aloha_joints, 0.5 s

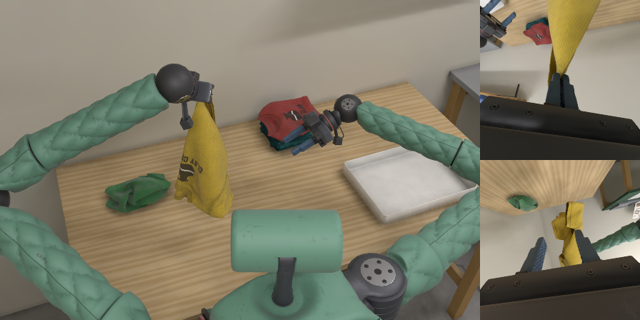R joints 89 78 -83 115 147 -59 -66, 647 -304 286, 0 90 -44, -100 0 0, 50. L joints 112 37 -69 119 85 -80 53, 643 -21 557, 60 -43 -67, 58 82 0, 3. Torso joints 588. Base. Camera -458 276 1389, 68 -25 -68, -35 -94 -1
[1.956, 0.641, -1.211, 2.077, 1.478, -1.393, 0.919, 0.03, 1.547, 1.356, -1.451, 2.014, 2.572, -1.033, -1.156, 0.46, 0.588, 0.000, 0.000, 0.000]

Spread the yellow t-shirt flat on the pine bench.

[1.863, 0.685, -1.157, 2.067, 1.600, -1.263, 0.620, 0.00, 1.555, 1.333, -1.435, 2.037, 2.567, -1.008, -1.118, 0.46, 0.589, 0.000, 0.000, 0.000]
